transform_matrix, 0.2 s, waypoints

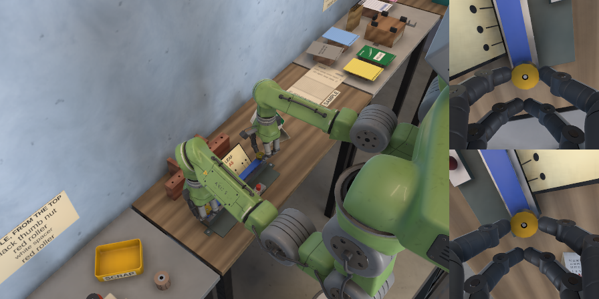R 526 -145 73, 0 0 -100, 93 -36 0, 25, tips 17 -20 146, 18 21 147, -18 6 147, -18 -7 147. L 536 158 73, 0 0 -100, -97 23 0, 25, tips 21 21 147, 18 -20 147, -18 -7 146, -18 7 146. Base. Camera 20 602 1078, 46 -50 -74, -77 -64 -5
right matrix: 0.358 0.934 0.000 0.526 0.934 -0.358 -0.001 -0.145 -0.001 0.001 -1.000 0.073; gripper: 0.025; thumb: 0.017 -0.020 0.146; index: 0.018 0.021 0.147; middle: -0.018 0.006 0.147; ring: -0.018 -0.007 0.147
left matrix: -0.235 -0.972 0.002 0.536 -0.972 0.235 0.001 0.158 -0.001 -0.001 -1.000 0.073; gripper: 0.025; thumb: 0.021 0.021 0.147; index: 0.018 -0.020 0.147; middle: -0.018 -0.007 0.146; ring: -0.018 0.007 0.146
base: 0.000 0.000 0.000

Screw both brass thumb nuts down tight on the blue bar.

right matrix: 0.364 0.931 0.000 0.525 0.931 -0.364 0.000 -0.144 0.000 0.000 -1.000 0.074; gripper: 0.027; thumb: 0.017 -0.021 0.145; index: 0.018 0.023 0.145; middle: -0.018 0.007 0.146; ring: -0.018 -0.008 0.146
left matrix: -0.235 -0.972 0.001 0.535 -0.972 0.235 0.001 0.159 -0.001 -0.001 -1.000 0.073; gripper: 0.027; thumb: 0.021 0.022 0.146; index: 0.018 -0.022 0.146; middle: -0.018 -0.008 0.145; ring: -0.018 0.008 0.145
